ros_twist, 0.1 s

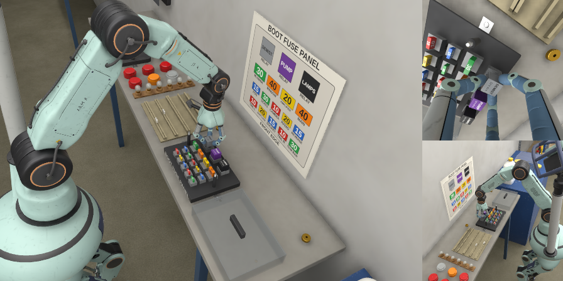R 486 66 949, 1 0 -100, 100 -1 1, 26, tips 0 -20 145, 18 10 146, -20 11 145. Base. Camera 61 -675 1753, 37 63 -69, 89 -44 7

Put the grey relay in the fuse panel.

twist: {linear: {x: 0.000, y: -0.001, z: 0.003}, angular: {x: 0.00, y: 0.00, z: 0.00}}
gripper: {position: 0.012}
thumb: {thumb_x: 0.000, thumb_y: -0.094, thumb_z: 0.044}
index: {index_x: 0.124, index_y: 0.062, index_z: 0.080}
middle: {middle_x: -0.125, middle_y: 0.066, middle_z: 0.075}
cmd_vel: {linear: {x: 0.000, y: 0.000}, angular: {z: 0.00}}
